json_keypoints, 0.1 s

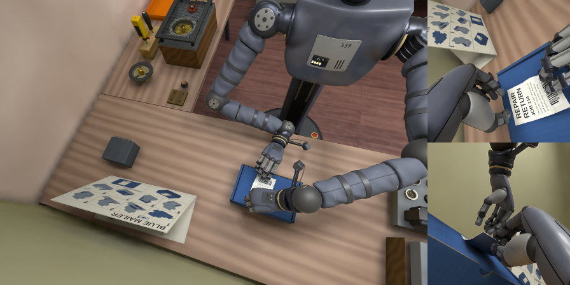R 495 -87 108, 86 -19 -47, 47 -3 88, 0, tips 16 43 122, 22 53 125, 4 55 124, -12 50 120, -27 52 109. L 586 -88 131, 6 0 -100, -13 99 -1, 26, tips 15 -26 124, 21 -67 125, 4 -67 125, -13 -68 121, -27 -70 109. Base. Camera 716 -125 929, -33 -23 -91, -33 94 -11
{"right": {"points": [391.5, -63.8, 164.5, 490.3, -86.8, 99.6, 499.7, -87.4, 117.2], "thumb": [15.7, 43.3, 122.5], "index": [21.9, 52.8, 125.1], "middle": [4.3, 55.1, 124.3], "ring": [-11.9, 50.3, 120.4], "little": [-27.4, 52.3, 109.4]}, "left": {"points": [579.8, -88.1, 250.9, 583.6, -65.7, 130.8, 589.4, -111.0, 131.3], "thumb": [15.2, -26.4, 124.2], "index": [20.7, -66.8, 125.3], "middle": [4.2, -67.4, 124.8], "ring": [-12.5, -68.1, 121.5], "little": [-27.3, -69.8, 108.9]}, "base": [0.0, 0.0, 0.000]}

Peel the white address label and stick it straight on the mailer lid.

{"right": {"points": [391.3, -63.0, 164.5, 490.1, -85.9, 99.7, 499.5, -86.4, 117.3], "thumb": [18.2, 56.6, 117.2], "index": [20.2, 41.9, 120.4], "middle": [4.2, 51.1, 122.3], "ring": [-12.2, 50.5, 120.5], "little": [-27.4, 52.2, 109.4]}, "left": {"points": [579.0, -91.5, 248.5, 583.0, -69.1, 128.5, 588.8, -114.7, 129.0], "thumb": [15.3, -25.8, 124.5], "index": [20.7, -67.0, 125.3], "middle": [4.2, -67.6, 124.8], "ring": [-12.5, -68.0, 121.5], "little": [-27.2, -69.6, 108.9]}, "base": [-0.1, 0.0, 0.000]}
